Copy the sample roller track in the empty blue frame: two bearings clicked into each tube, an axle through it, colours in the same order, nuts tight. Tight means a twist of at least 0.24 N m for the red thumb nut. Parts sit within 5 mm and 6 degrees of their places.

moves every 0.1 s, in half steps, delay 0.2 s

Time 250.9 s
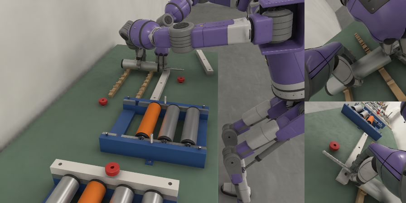C531 R517627544499600500484500401008t515532625i523556625m506555625r490543556e567549613 L488627551502600500476500403042t515482624i521426625m504425625r488426621e531570478

Rt500494500i500508500m500509500r500499505
Rt500497500r500497506
Rt500500499r500498506
R506500500t500501500r500499505
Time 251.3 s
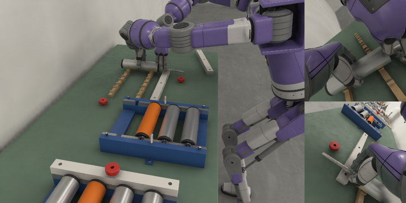C531 R517627544499600500484500401019t515528625i523563625m506562625r490542558e567548613 L488627551502600500476500403042t515482624i521426625m504425625r488426621e531570478

R528502495t500501500
R554504490r500500502
R574506486
R580506484499500498500
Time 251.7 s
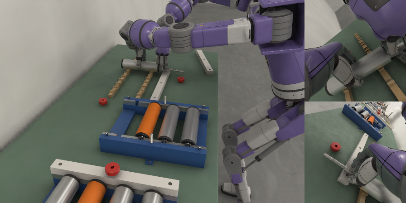C531 R519627543499600500484500401023t515528624i523565625m506565625r490540565e568548613 L488627551502600500476500403042t515482624i521426625m504425625r488426621e531570478

R570504486
R553502491
R530502494
hold
